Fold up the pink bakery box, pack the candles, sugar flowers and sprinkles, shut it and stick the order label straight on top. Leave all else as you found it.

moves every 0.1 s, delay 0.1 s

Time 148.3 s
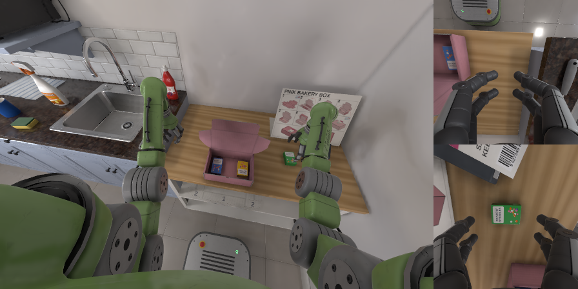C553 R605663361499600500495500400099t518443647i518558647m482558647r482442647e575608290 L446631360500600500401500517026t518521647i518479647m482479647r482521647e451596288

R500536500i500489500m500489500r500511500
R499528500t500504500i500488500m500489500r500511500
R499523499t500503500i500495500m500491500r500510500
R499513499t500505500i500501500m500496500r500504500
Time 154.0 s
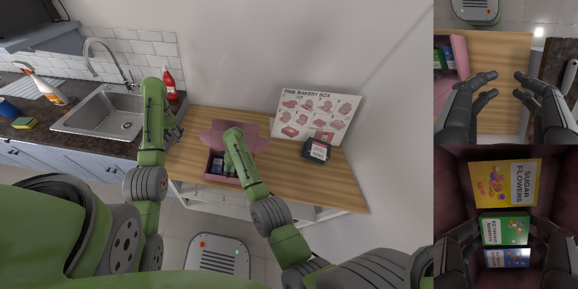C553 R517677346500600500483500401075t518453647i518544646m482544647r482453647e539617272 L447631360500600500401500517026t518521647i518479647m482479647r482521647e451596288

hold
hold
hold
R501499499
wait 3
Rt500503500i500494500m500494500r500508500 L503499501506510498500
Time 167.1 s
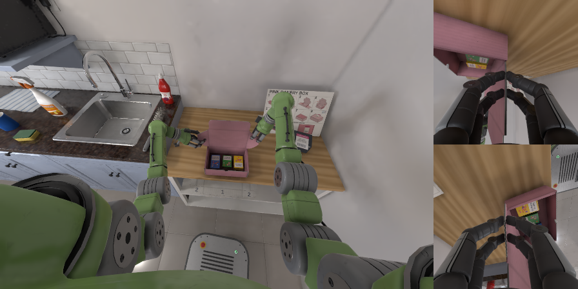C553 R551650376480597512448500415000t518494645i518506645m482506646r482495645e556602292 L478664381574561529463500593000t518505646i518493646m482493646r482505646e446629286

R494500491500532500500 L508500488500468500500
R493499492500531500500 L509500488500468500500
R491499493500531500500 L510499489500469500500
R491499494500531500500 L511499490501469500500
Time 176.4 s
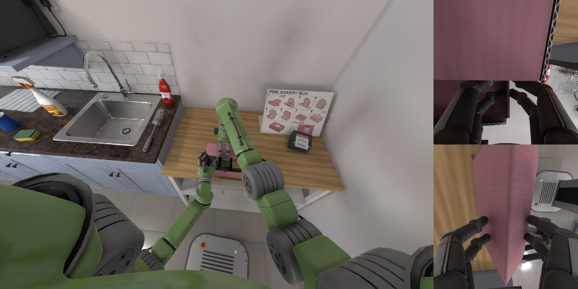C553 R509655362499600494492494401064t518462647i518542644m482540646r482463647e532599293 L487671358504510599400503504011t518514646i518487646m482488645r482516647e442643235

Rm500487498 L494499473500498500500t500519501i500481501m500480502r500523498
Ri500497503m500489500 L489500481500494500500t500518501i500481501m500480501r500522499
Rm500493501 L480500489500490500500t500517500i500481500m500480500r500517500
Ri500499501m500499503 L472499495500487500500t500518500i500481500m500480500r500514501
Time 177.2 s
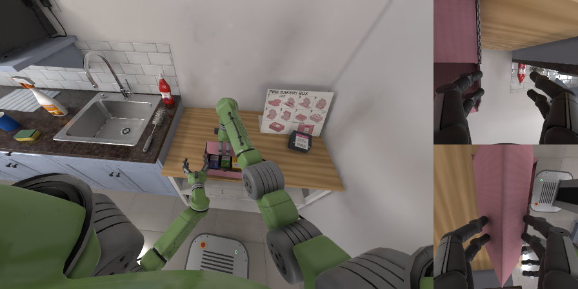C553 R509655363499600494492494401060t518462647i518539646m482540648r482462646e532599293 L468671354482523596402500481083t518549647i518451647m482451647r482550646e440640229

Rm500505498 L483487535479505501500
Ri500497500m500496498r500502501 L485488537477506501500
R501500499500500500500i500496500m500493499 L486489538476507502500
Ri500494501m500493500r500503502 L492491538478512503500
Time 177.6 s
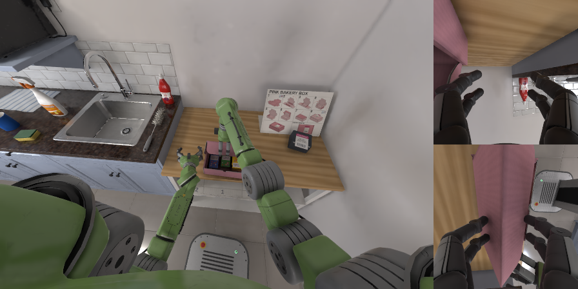C553 R509655363499600494492494401061t518462647i518539646m482542646r482462647e532598293 L460667369488551585401493490083t518550647i518450647m482450647r482550646e451638241

Ri500493501r500504501 L499493539482519504500
L509497537489526506500
L519500533496532507500
L525503530500535507500
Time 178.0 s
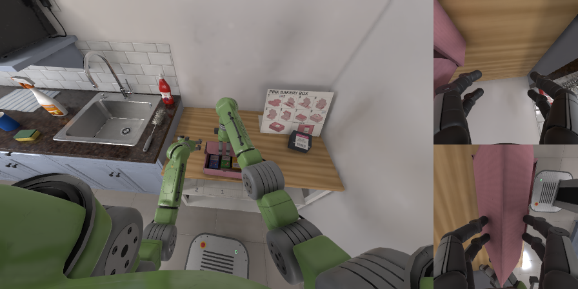C553 R509655363499600494491494401059t518462647i518538647m482538647r482462648e532598292 L463666385510565575404485526084t518550647i518450647m482450647r482550646e453636261

L527505529502536506500
R500504496503500500500 L528505529502536506500
R500508491508500499500 L529505530502536507500
R500512486513500499500 L530505530502536507500
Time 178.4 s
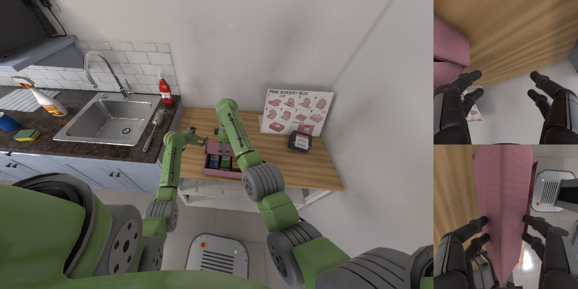C553 R509655362500600500491500400057t518462647i518535647m482538647r482461648e533602288 L475668397540566564431476568084t518550647i518450647m482450647r482550646e452633280

R500515484514500499500i500503499r500501498 L530505529502536506500
R500517483513499498500t501502499i500507498r500503497 L532506525502534506500
R500518485512499498500t501504498i500510498r500505497 L536507519501529506500
R500515489508500499500t501508498i500507498r500509498 L544510509501521504500
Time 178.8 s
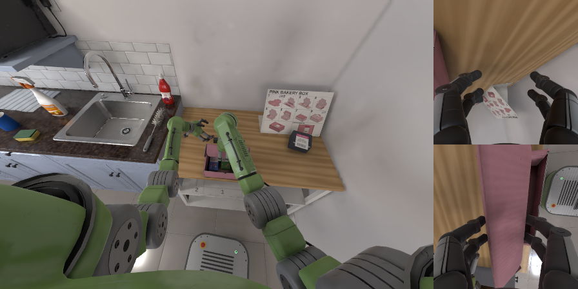C553 R509660357502598521492521402065t519460646i518541646m482539647r482460645e535614273 L488670408560569541473469591084t518550647i518450647m482450647r482550646e452621305

R501508494503500500500t500509498i500501500r500510500e502513491 L550512498500510502500e510488516
R502506496500500500500t500511499i500496501m500497500r500511502 L553515490e522502500
L554514486
L543511485
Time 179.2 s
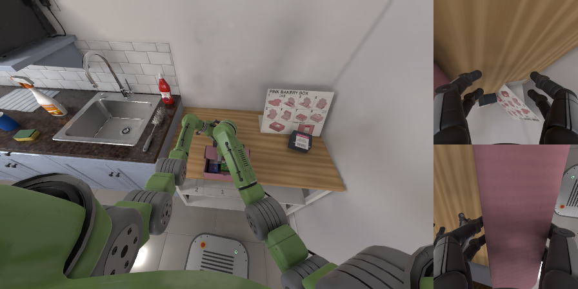C553 R508660356502597525492525404063t519462645i518541646m482539647r482461646e535617270 L509675406562570535482469593084t518550647i518450647m482450647r482550646e460619307

Rt499500502i500495501m500498500r500501501 L524506486
Ri500493501m500497500r500502500 L509502487
Rt498500503i500491502m500496500 L501500487
Rt499504502i500492502r500506500 L500499491
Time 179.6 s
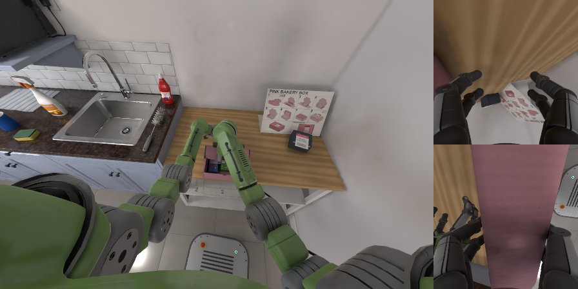C553 R509660356502597525492525404061t518459648i518536647m482536647r482459647e535618271 L515677400562570536481469593084t518550647i518450647m482450647r482550646e463623303

Rt500507500i500494501r500510499 L500500495
Rt501511498i500497500m500501500r500513499
hold
hold
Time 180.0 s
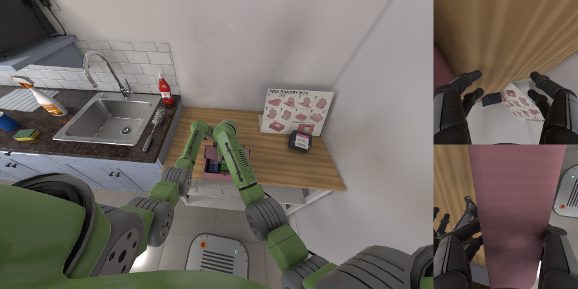C553 R509660356502597525491526404060t518460648i518536648m482537647r482460646e535618270 L516677400562570536481469593084t518550647i518450647m482450647r482550646e462623302

hold
R500510493503500499500
R500516490509500499500
R500520488510500499500
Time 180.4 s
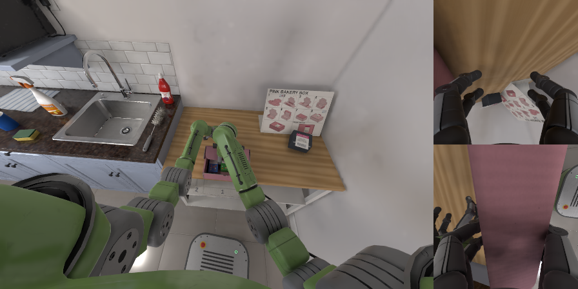C553 R508662355502594533491533406057t518462647i518535648m482537647r482462646e536621265 L516677400562570536481469593084t518550647i518450647m482450647r482550646e462623302

R501522489509500499500t500500499i500504498m500501500r500501501
R501519492508500499500i500508497
R501517493506500499500t500500498i500508496r500499501
R501516494503500499500t501503498i500506498
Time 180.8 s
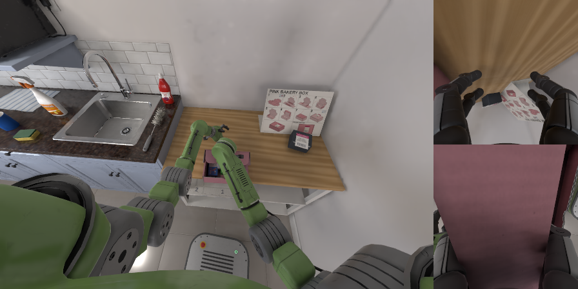C553 R508667354503589545492545411064t518460646i518540645m482538646r482461647e539627257 L516677400562570536481469593084t518550647i518450647m482450647r482550646e462623302

R501517494t501505499i500500501r500503500
R501518494494499500500t501507501i500497502m500499501r500505500
R501513496488500501500t499504502i500495502m500498500r500504499
R501513497484500501500t498509503m500495501r500508499
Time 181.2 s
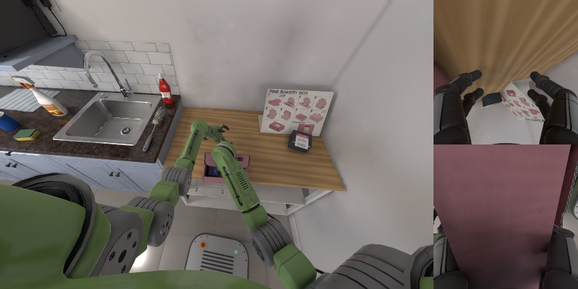C553 R508669353503591540492541409068t519456646i518540646m482540647r482456647e539626259 L516677401562570536481469593084t518550647i518450647m482450647r482550646e462623303

R501513498482500501500t498516502i500495502m500493500r500515498
R501514498481500501500t498525500i500494502m500491500r500520498
R501515496480500501500t499531496
R501518495478500502500t500532492i500495500
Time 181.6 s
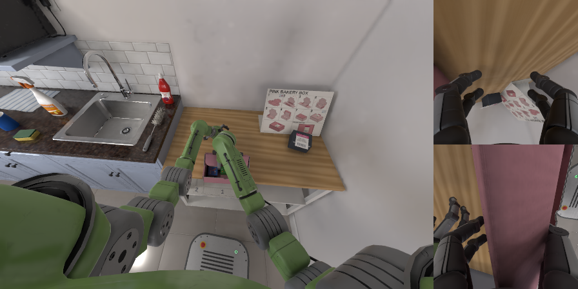C553 R508669354502597524491524403064t517457649i518537648m482536647r482458645e536621268 L515677400562570536481469593084t518550647i518450647m482450647r482550646e462623302

R501522493476500502500
R502526493474500502500
R502529492474500502500
R502524491479500502500t502494502i500506498m500508500
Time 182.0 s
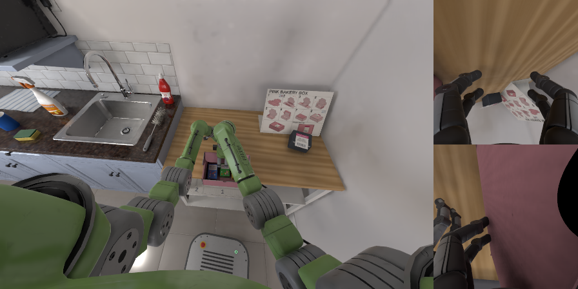C553 R508670355500600501492501400050t517467645i518533647m482531647r482466645e534613281 L516677401562570536481469593084t518550647i518450647m482450647r482550646e462623303

R502526488t504489503i500510497m500515499
Rt505487503m500515499
Rt504495502i500510497m500514498
Rt500504501i500505499m500506499 L496499501t500497500i500502500m500502500r500497500
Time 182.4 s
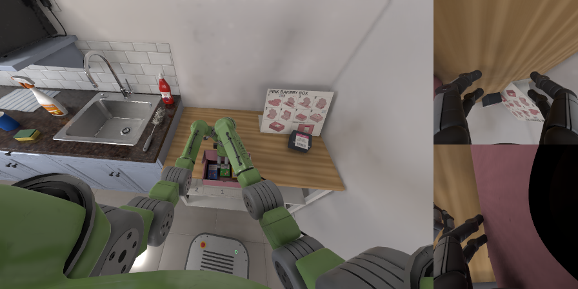C553 R508671354498600497491497400074t522453648i518542645m482546646r482458644e534611284 L516677401562570536481469593084t518550647i518450647m482450647r482550646e463623303

R502518493493499499500t496514499i500500502m500497501 L478494507t500491500i500508500m500508500r500491500
R502515494495499499500 L458489512t500488500i500512500m500511500r500488500
R502512495497499499500t496514495i500491503 L448486514i500512500m500511500r500488500
R501508496497500500500t497515494i500490502 L448487510500499500500t500494500i500512500m500512500r500488500
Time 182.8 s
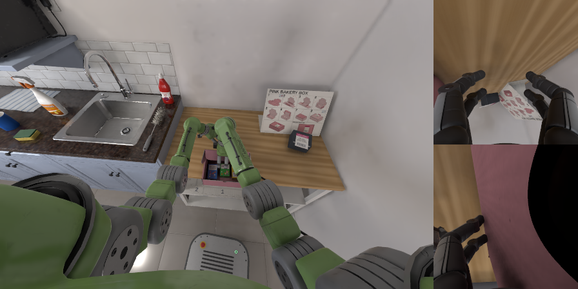C553 R508671354499600498491498400068t518458648i518542647m482543647r482460644e533612282 L501673404562570536481469593063t518539647i518460647m482460647r482540646e457622305

R501505496498500500500t498516494i500488502 L453488502499491498500t500492500i500512500m500512500r500488500
R501503496498500500500t499518494i500488501 L460490492499482497500t500489500i500512500m500512500r500488500
R501503495498499500500t501517497i500493499m500499500 L466491481499473496500t500488500i500512500m500513500r500488500
R501504495t503514500i500500498r500509499 L471492474498468494500t500488500i500506500m500506500r500495500
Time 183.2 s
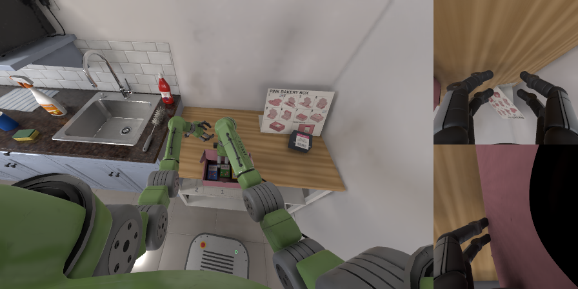C553 R508670354499600499491499400046t516467643i518529648m482543647r482466645e534612280 L483669402555568549459471587038t518528647i518474647m482474647r482526647e451627293

L474494471498465493500t500495500i500506500m500506500r500495500
L475495472498464493500i500503499m500503499
Rt500490502i500510500m500499500 L475496472498464494500t500493497i500514496m500514496r500486496
Rt500484502i500515500m500498500 L475495472499464494500t500498500i500501500m500502500r500498500
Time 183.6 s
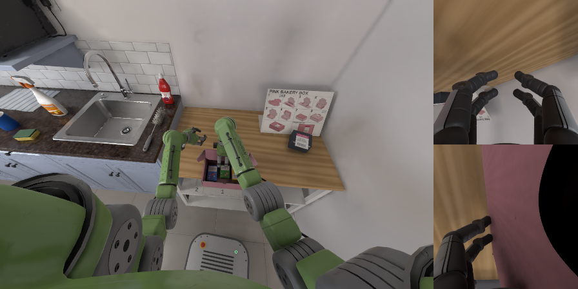C553 R508670354499600499492499400048t519469646i518533646m482542647r482468645e534612282 L471667391531566568420480556024t518521646i518481646m482481646r482519646e453634272

Rt500478501i500517499m500497500 L475494472499464494500t500494498i500507498m500507498r500493498
Rt500492500i500515498 L477495472499465493500t500502502i500495502m500495502r500505502
Rt500505500i500507499 L482497469501468494500t500502501m500496501
Rt500511500i500496501 L489499463504474495500
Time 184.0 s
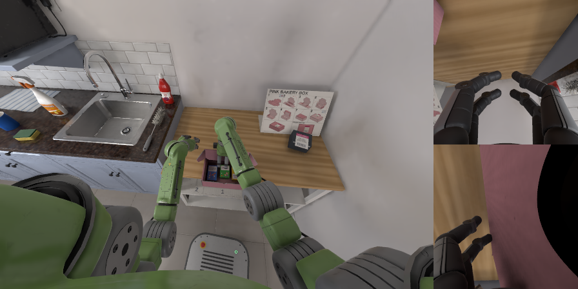C553 R508670354499600499491499400081t519454647i518550645m482539647r482467645e534612282 L460664379501565576401489511021t518519647i518482646m482482646r482518646e453635256

L498502455511485496500t500501500
L505505449518495498500
L510507445521500499500
L513506445521502499500
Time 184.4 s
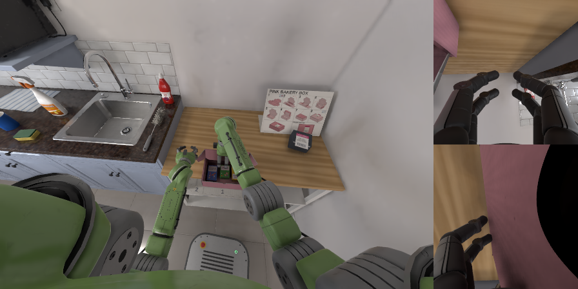C553 R508670354499600499491499400067t519461647i518544647m482539647r482467645e534612283 L460665360493548588400493496024t518520647i518480647m482480646r482520647e448635230

L514507450519502500500
L515507455518503500500
L520505464516506499500
L529503475510512499500
